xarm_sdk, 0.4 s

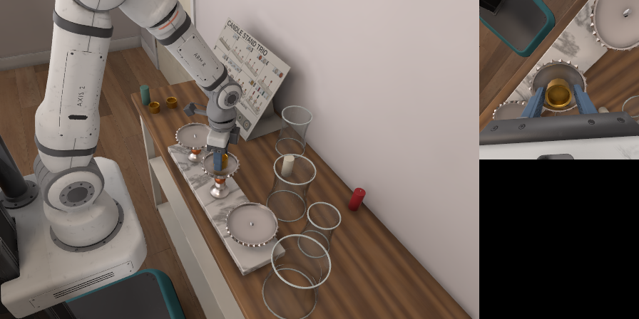R 426 43 168, 0 0 -100, 64 77 0, 50. Base. Camera 117 -595 865, 36 62 -70, 89 -45 6
arm.set_servo_cartesian([425.7, 42.7, 167.7, 179.8, -0.1, 140.0])
arm.set_gripper_position(390)
base.move(0.0, 0.0, 0.0)

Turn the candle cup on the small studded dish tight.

arm.set_servo_cartesian([426.1, 42.3, 167.8, 179.8, -0.1, 192.0])
